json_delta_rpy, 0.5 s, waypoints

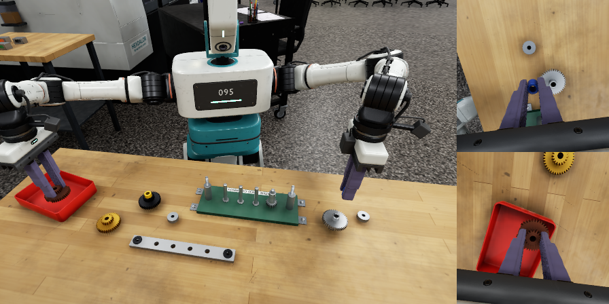R 390 -481 86, 0 1 -100, 96 -29 0, 25. L 516 252 97, 0 0 -100, 96 -29 0, 18. Base. Camera 923 -80 568, -79 8 -61, 12 99 -2

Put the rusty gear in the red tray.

{"right": {"position": {"x": -2.1, "y": -21.4, "z": -1.8}, "rotation": {"roll": -0.4, "pitch": -0.1, "yaw": -0.1}, "grip": 0.00}, "left": {"position": {"x": 0.0, "y": 0.3, "z": 0.0}, "grip": 0.00}}
